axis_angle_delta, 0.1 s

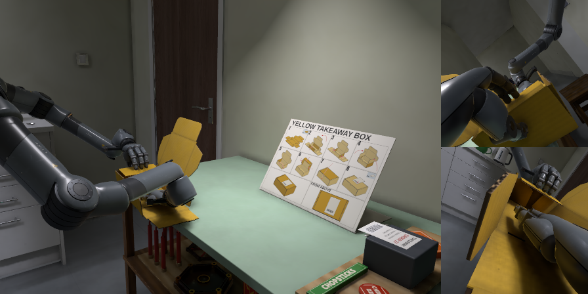R 513 -118 761, -10 37 -92, 19 92 35, 28, tips 58 103 74, 33 143 96, 6 152 103, -22 144 97. L 542 79 870, -5 -64 -76, 5 76 -65, 45, tips 17 -17 123, 26 -78 125, 6 -80 125, -15 -76 121. Base. Camera 54 -1101 1261, 59 78 -23, 80 -60 2

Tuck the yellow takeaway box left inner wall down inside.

right position: -0.2 -0.5 -1.7; rotation: -0.73 0.68 -0.01 5.6; gripper: 2.7; thumb: -0.1 0.0 0.0; index: 0.0 0.0 0.0; middle: -0.1 -0.1 0.1; ring: 0.4 -2.8 2.1
left position: 0.3 -0.3 -1.0; rotation: 0.84 0.53 -0.01 1.0; gripper: 2.9; thumb: 0.0 -0.3 0.0; index: 0.0 0.4 0.0; middle: 0.0 0.2 0.0; ring: 0.0 0.1 0.0
base: 0.0 0.0 0.0
